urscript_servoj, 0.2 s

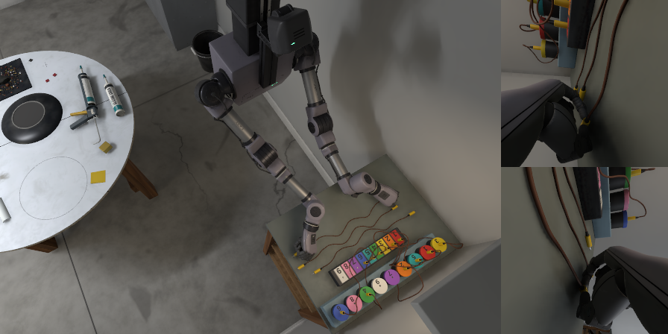R joints 45 -16 32 -73 -61 34, 698 -216 4, -3 -70 -72, 98 -15 10, 0, tips 14 36 108, 22 57 109, 5 43 71, -11 40 63, -27 37 57. L joints 44 -9 37 -65 -52 24, 716 297 4, 2 70 -71, -99 -8 -10, 0, tips 14 -36 107, 22 -57 109, 5 -43 71, -11 -40 63, -27 -38 57. Torso joints 513. Base. Camera 729 -464 1367, -33 20 -92, 53 85 -1
servoj([0.7832, -0.2843, 0.5538, -1.2753, -1.0632, 0.5861]) # right
rq_move(255) # right
set_thumb([0.014, 0.036, 0.108]) # right
set_index([0.022, 0.057, 0.109]) # right
set_middle([0.005, 0.043, 0.071]) # right
set_ring([-0.011, 0.040, 0.063]) # right
set_little([-0.027, 0.037, 0.057]) # right
servoj([0.7610, -0.1497, 0.6378, -1.1353, -0.9152, 0.4215]) # left
rq_move(255) # left
set_thumb([0.014, -0.036, 0.107]) # left
set_index([0.022, -0.057, 0.109]) # left
set_middle([0.005, -0.043, 0.071]) # left
set_ring([-0.011, -0.040, 0.063]) # left
set_little([-0.027, -0.038, 0.057]) # left
set_torso([0.513])
set_base([0.000, 0.000, 0.0000])

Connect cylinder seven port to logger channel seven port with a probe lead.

servoj([0.7800, -0.2964, 0.6051, -1.2601, -1.0867, 0.5370]) # right
set_thumb([0.017, 0.050, 0.101]) # right
set_index([0.021, 0.044, 0.101]) # right
set_middle([0.005, 0.043, 0.069]) # right
set_ring([-0.011, 0.040, 0.061]) # right
set_little([-0.027, 0.037, 0.055]) # right
servoj([0.7579, -0.1601, 0.7004, -1.0973, -0.9463, 0.3605]) # left
set_thumb([0.017, -0.048, 0.101]) # left
set_index([0.021, -0.046, 0.102]) # left
set_middle([0.005, -0.043, 0.069]) # left
set_ring([-0.011, -0.040, 0.061]) # left
set_little([-0.027, -0.038, 0.055]) # left
